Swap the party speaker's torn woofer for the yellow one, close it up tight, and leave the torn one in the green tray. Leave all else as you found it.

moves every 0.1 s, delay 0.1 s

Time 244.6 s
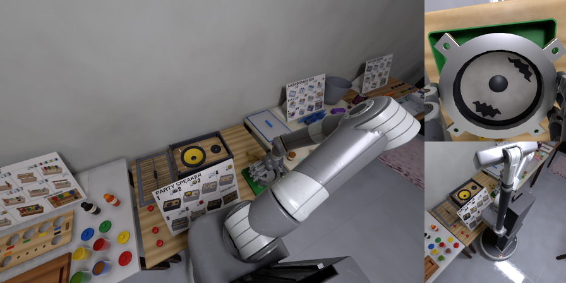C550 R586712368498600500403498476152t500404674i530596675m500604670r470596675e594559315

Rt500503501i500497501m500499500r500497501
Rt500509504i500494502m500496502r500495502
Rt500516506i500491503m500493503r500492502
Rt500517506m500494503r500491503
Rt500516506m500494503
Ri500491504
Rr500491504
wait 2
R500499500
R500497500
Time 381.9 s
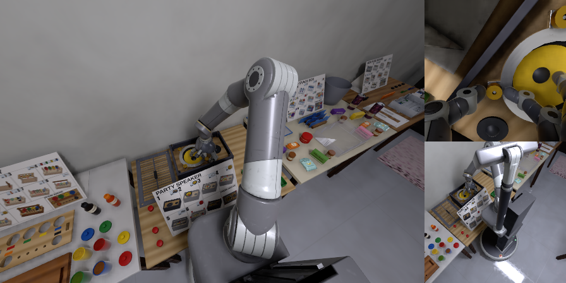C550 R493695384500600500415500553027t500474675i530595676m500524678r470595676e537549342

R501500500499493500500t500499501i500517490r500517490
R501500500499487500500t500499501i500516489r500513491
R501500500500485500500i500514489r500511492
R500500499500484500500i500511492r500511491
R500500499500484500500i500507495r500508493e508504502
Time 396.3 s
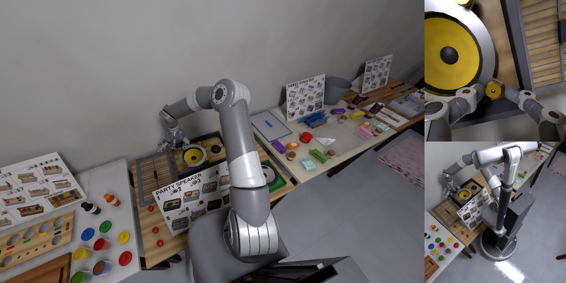C550 R448695403500600500400500493031t500471676i530623659m500525678r470624657e516570358

R500502498500483499500
R499502499500483499500m500501501
R499502499500483499500m500502501
R500502499500483499500m500503501
R500502498500484499500
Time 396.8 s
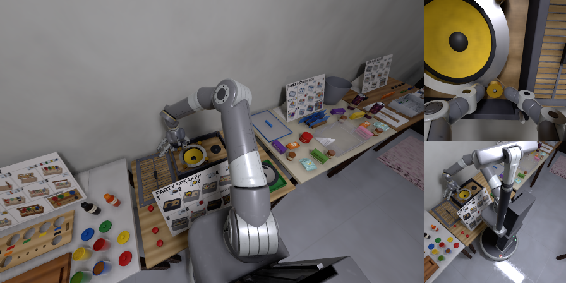C550 R448695404500600500408500462029t500471676i530623659m500524678r470624657e517571358

R500502498500484499500m500504501
R500502499500483500500
R500502499500483500500
R500502499500483499500e503505503
R499501499500484499500m500503501
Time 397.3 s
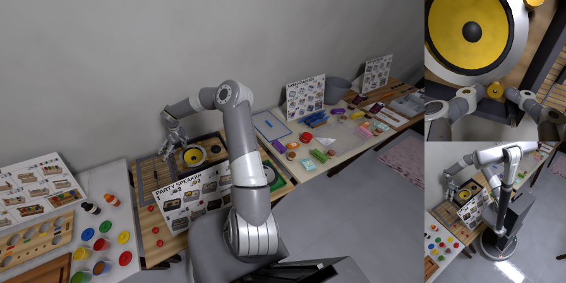C550 R448695404499600500424500435031t500471676i530623659m500526678r470624657e519572359

R499501499500489499500
hold
hold
R500501500t500504500m500498500
Rt500506500m500494500
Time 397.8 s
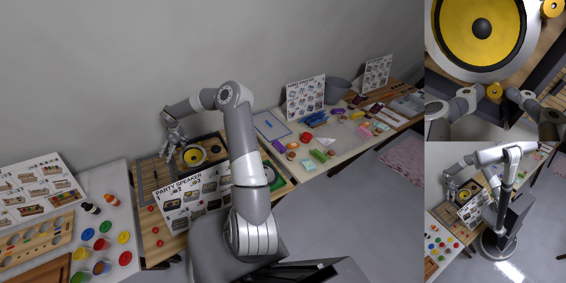C550 R448695403500600500436500424032t500472676i530623659m500527679r470624657e519573360

Rt500506500
Rt500506500m500494500
Rt500501499m500494499
Rt500505498m500493497
Rt500517493i500499501m500475489r500497503
Rt500529487i500496504m500461478r500494505
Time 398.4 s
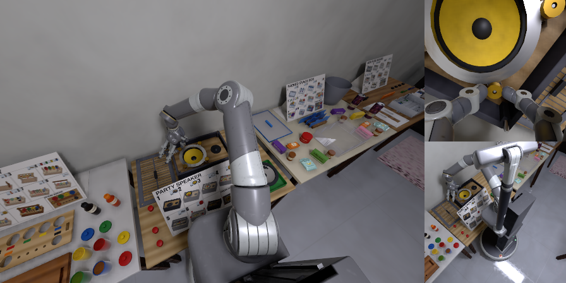C550 R448695403501600500435500424020t500476676i530623659m500520678r470624657e519573360

Rt500533483i500492507m500454472r500493506
Rt500532484i500491507r500492506
Ri500492506r500492506
Ri500492505r500492505
Ri500494504r500492505
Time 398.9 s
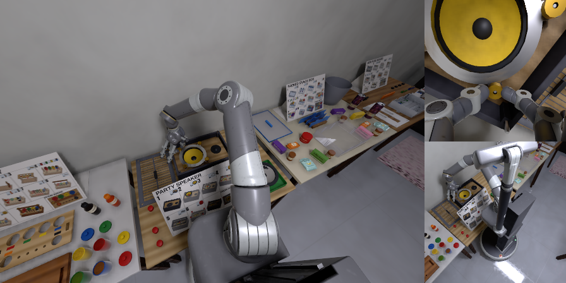C550 R448695403501600500436500423017t500479675i530612667m500519677r470614665e519574360

R500499499500506500500i500494504r500492505
R500500499500512501500i500493504r500492505
R500500499500515500500i500496502r500492504
R500500499500516500500i500497501r500492504
R500500500500497500500i500497501r500493504
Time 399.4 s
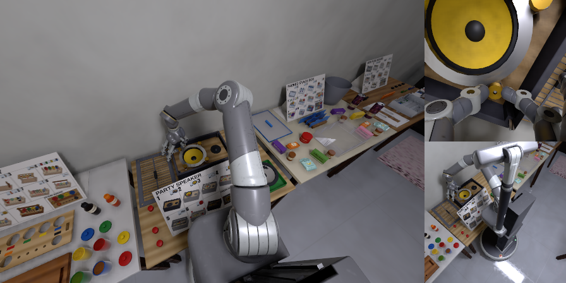C550 R448695403500600500426500433017t500478675i530603673m500519678r470603672e518573359

Ri500495502
Ri500495502r500496502
Ri500495502
hold
R500500500500502500500
R499499499500508500500
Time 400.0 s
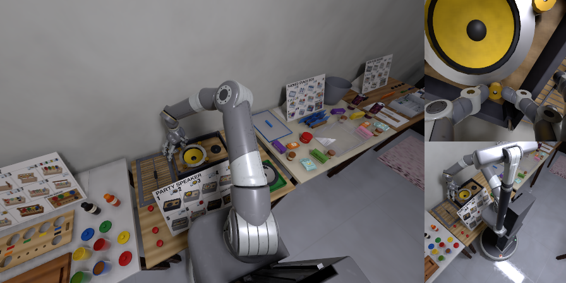C550 R448695403500600500428500431017t500479675i530596676m500519677r470594676e519573359

R499499499500514500500
R499499499500516501500
R499499499500516501500
R499500499500514500500
R499500499500511500500
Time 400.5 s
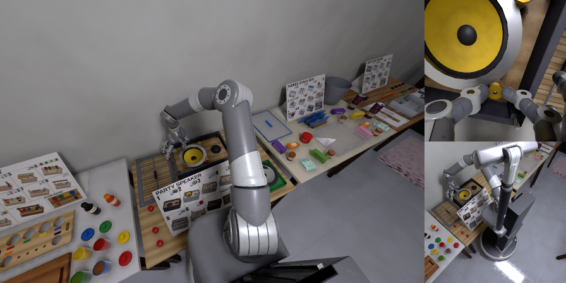C550 R448695403499600500415500448018t500478675i530595676m500519678r470594676e518572359

R499500499500507500500
hold
hold
Rt500524489m500463481
R498499500t500508497m500486495
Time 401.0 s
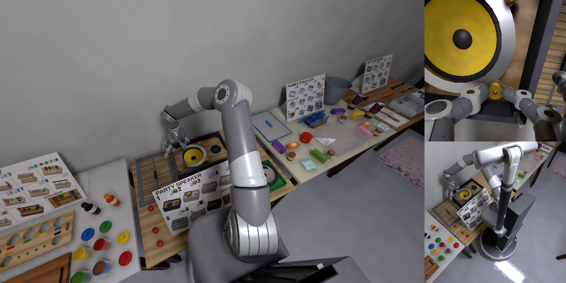C550 R448695403500600500410500456018t500478675i530595676m500520678r470594676e517571358

R498497500t500499500m500501500
R499494499t500498500m500502500
R503484498t500498500m500503500
R509476496500501500500t500497500m500504500
R523482491500502500500i500511494m500504500r500511494e521481490
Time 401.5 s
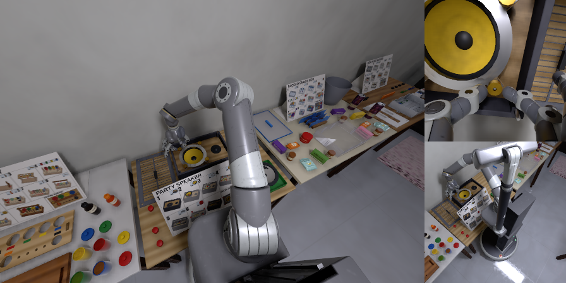C550 R449690403500600500410500457024t500475676i530595676m500522678r470594676e518569357

R536493485500504500500i500520489r500520489e529481489
R543499482499504500500t500498500i500520488r500520488
R544500481499504500500i500517488r500515490
R544501481500504500500i500511492r500511492
R544502481500504500500i500508494r500508494
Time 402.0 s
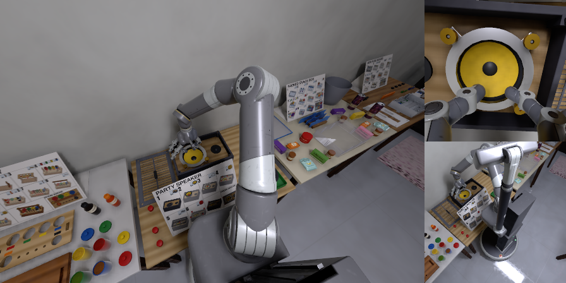C550 R469687394499600501407500463030t500472676i530619662m500525678r470617663e532558350

R543502482499504499500r500506495
R540501483499504499500i500501499
R534501486499503500500
R527501489499502500500
R515501494i500502498
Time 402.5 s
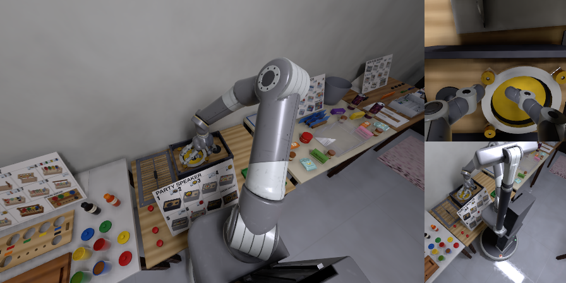C550 R490688385499600500405499469030t500472676i530623659m500525678r470624657e544549341

R504500498500501499500
Ri500503497
hold
R501501500
R501509500499500500500e503507507
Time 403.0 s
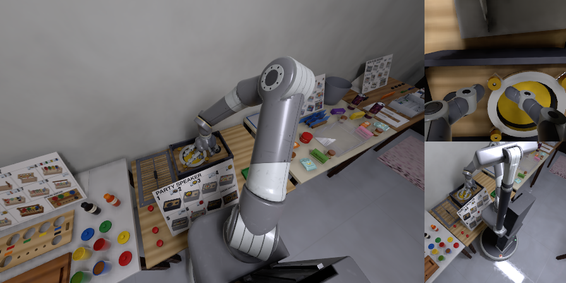C550 R493688384500600501404500470030t500472676i530622659m500526678r470624657e545548339

R500516501499499500500i500504496e501512512
R500517501e498511511
R500513500e498507508
R500507499
R500502500
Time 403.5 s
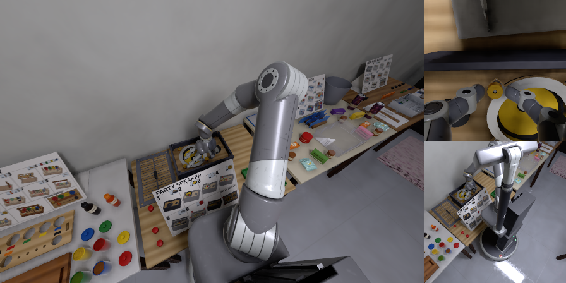C550 R493695384500600499405500470030t500472676i530622659m500526678r470624657e545552343

hold
hold
Rt500505500i500503498m500494500
hold
Rm500494500
Rt500505500m500499499
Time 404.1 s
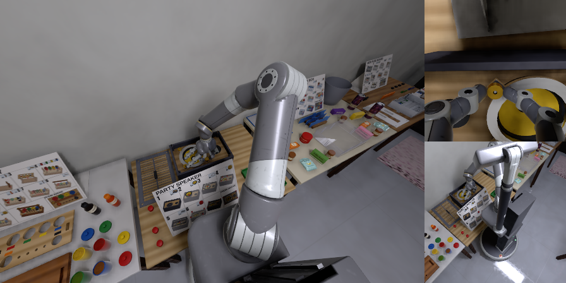C550 R493695384500600500405500470023t500475676i530624658m500522679r470624657e545553344

Rt500505498i500500501m500490496r500499501
Rt500517493i500494505m500472487r500495505
Rt500527487i500493506m500457476r500493506
Rt500530485i500490508m500453472r500493506
Rt500530485i500494504r500492506
Ri500496503r500492506
